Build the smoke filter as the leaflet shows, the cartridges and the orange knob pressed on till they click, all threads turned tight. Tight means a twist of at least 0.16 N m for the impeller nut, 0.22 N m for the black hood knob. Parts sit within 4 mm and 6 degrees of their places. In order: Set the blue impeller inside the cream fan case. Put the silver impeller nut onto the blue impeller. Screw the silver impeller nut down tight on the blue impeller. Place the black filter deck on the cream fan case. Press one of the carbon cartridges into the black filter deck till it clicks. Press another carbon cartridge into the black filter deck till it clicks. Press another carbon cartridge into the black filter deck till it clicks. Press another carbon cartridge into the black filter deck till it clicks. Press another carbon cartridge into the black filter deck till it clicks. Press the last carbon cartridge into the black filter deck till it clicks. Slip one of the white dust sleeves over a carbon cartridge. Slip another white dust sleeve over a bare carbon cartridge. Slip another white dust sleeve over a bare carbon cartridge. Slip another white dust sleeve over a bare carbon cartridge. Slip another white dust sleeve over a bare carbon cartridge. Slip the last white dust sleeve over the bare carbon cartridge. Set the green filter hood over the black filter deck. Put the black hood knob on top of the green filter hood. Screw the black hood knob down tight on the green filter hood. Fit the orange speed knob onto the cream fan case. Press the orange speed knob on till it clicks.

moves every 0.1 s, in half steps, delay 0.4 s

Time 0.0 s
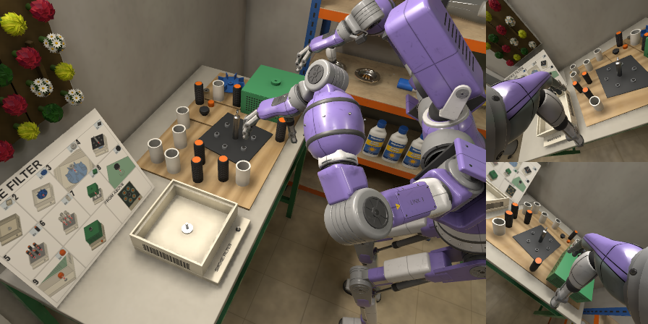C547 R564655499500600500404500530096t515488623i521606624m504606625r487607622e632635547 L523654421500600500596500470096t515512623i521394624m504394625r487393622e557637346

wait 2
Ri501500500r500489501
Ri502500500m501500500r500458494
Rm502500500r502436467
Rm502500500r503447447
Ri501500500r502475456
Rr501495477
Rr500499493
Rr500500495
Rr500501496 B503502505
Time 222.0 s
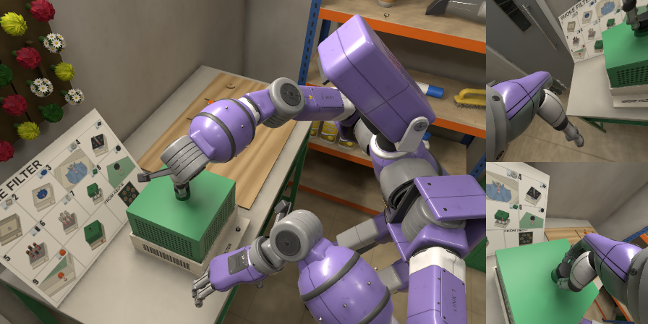C547 R468670392501600501479499598034t515521624i524570625m506570625r490543556e525628419 L498673328500600500599500511096t515512623i521394624m504394625r487393622e574650282

R499496502496390499500r500498506
R502498501498380499500r500498508
R502500501498378499500
R500502500500380500500m500501500r500500504
R500502500500378500500r500500502e503538597
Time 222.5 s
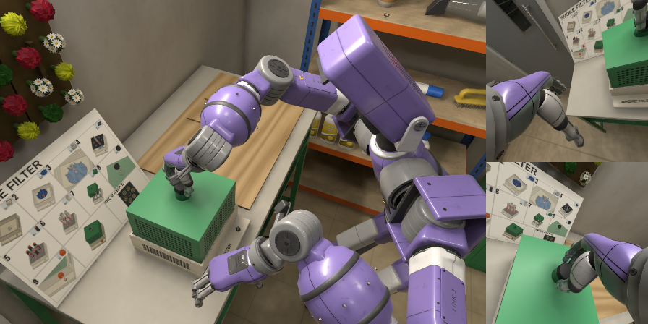C547 R467670392500600500421500561043t515518624i524575625m506575625r490542559e520624444 L498673328500600500599500511096t515512623i521394624m504394625r487393622e574650282

R500502500499382497500
R499500502499388497500
R497502501498394499500e494546523
R498502499498392499500
R498502499499394497500
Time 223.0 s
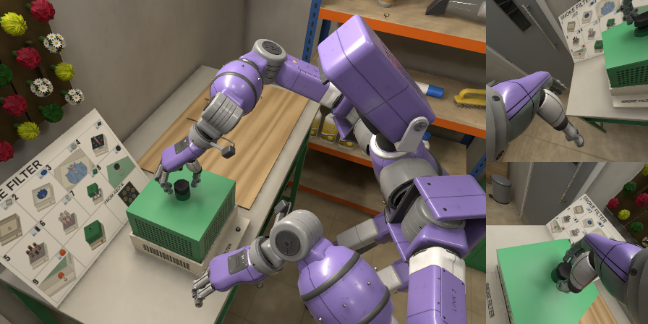C547 R468670392500600501406500467044t515517624i524576625m506576625r490540565e520629467 L498673328500600500599500511096t515512623i521394624m504394625r487393622e574650282

R498502499499394497500e477542436
R499502497500392500500
R501502498500418500500
R503500497500460500500
hold
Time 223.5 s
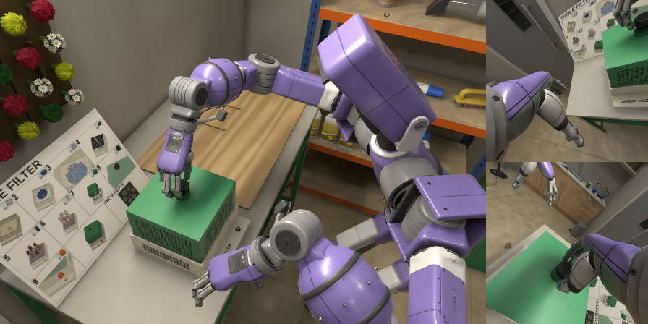C547 R468670392500600500484500401044t515517624i524576625m506577625r490540566e516643467 L498673328500600500599500511096t515512623i521394624m504394625r487393622e574650282

hold
Rt500501500
R498498499501502498500t500505500i500495500m500496500
R497496501500506500500
R497498501500508500500t500505500m500496500
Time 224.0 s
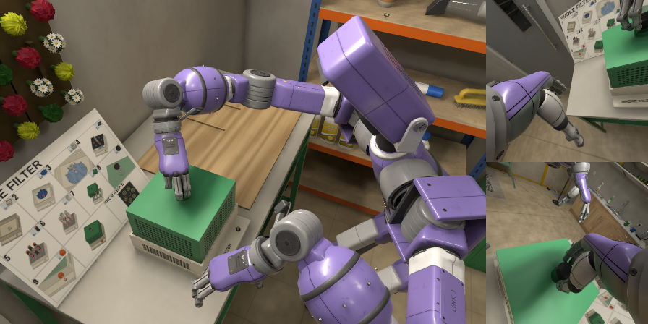C547 R468670392500600500521500402044t515517624i524576625m506577625r490540566e515644457 L498673328500600500599500511096t515512623i521394624m504394625r487393622e574651282

R499500502500508500500t500504500i500495500m500496500
R500500500500506500500t500504500i500499500m500496500
R500500500500514500500t500499500m500496500
R499500502502552501500t501504499i499497499m500499499
R499502502502592501500t501511498i499494499m500497499r500500498e516490583
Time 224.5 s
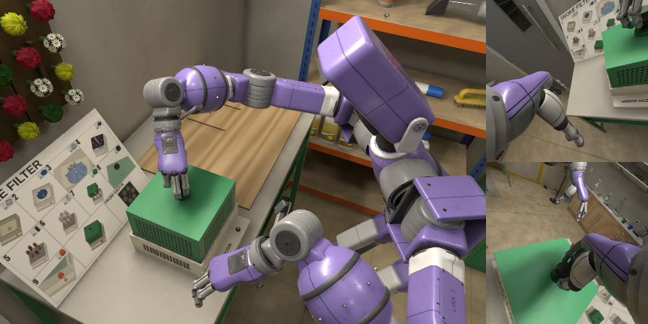C547 R468670392500600500517500402035t515522624i524572625m506572625r490540566e515644457 L498673328500600500599500511096t515512623i521394624m504394625r487393622e574651282

R501500503500608500500t502518496i499491498m500495498r500500497
R502500501497610501500i499490498m500493498
R501500498499610502500t502517496i499489498m500492498r500500497
R501500498499610502500r500500497
R499500497499612502500t503517496e502450460
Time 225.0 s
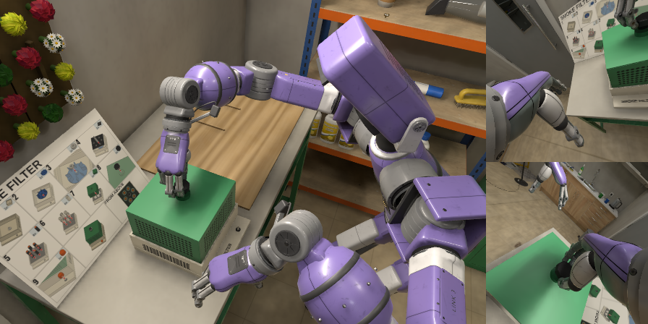C547 R467670392500600502472501404033t515523624i524572625m506571625r490540565e516644467 L498673328500600500599500511096t515512623i521394624m504394625r487393622e574651282

R499500497500618500500i498490498r500501497
R498500499500624500500
R496502499499622502500e498470397
R496500499501622503500t504518496m500494498r500501497
R498502499502622501500e509486371
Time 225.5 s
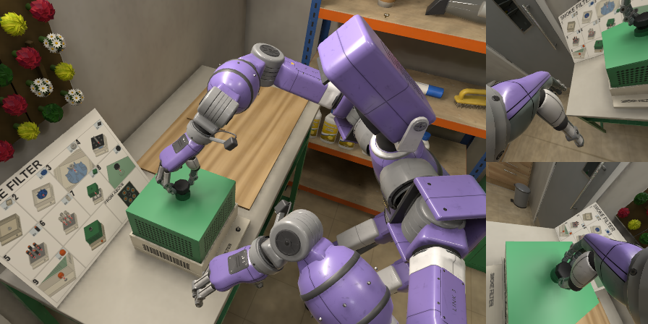C547 R468670392500600501404501472031t514523624i525570625m506570625r490540560e519633470 L498673329500600500599500511096t515512623i521394624m504394625r487393622e574650282

R498502499503616499500e520490371
R498500499502596501500
R500502500502580501500t506519495i499493498r500501500e522514399
R499502502503568499500e533512399
R498500499500544500500
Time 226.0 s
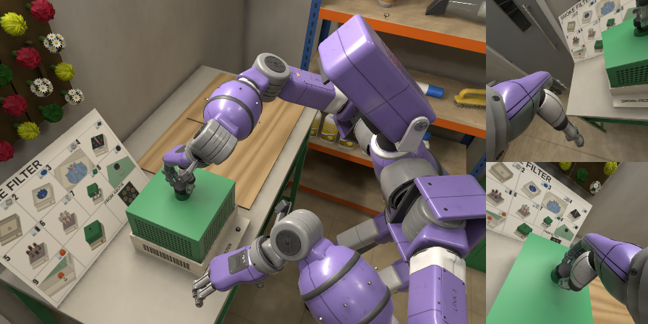C547 R468670392501600500431500573031t513523624i524569625m506569625r490542556e519627443 L498673328500600500599500511096t515512623i521394624m504394625r487393622e574650282

hold
Rt507518496i499491498
hold
R498500499
hold
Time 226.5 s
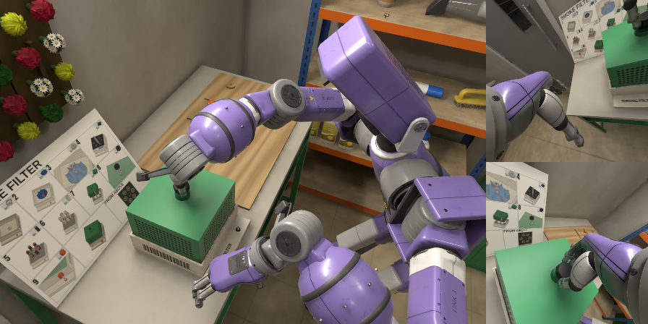C547 R468670391501600501482499598031t513523624i524570625m506570625r490543556e525629419 L498673328500600500599500511096t515512623i521394624m504394625r487393622e574650282

hold
hold
R497500501500498500500t506516496i498492498m500494498
R497500503501494498500t502507499i499497499m500498499
R497500503501490498500t500499500i500501500m500501500
R497500501498482499500t500499500
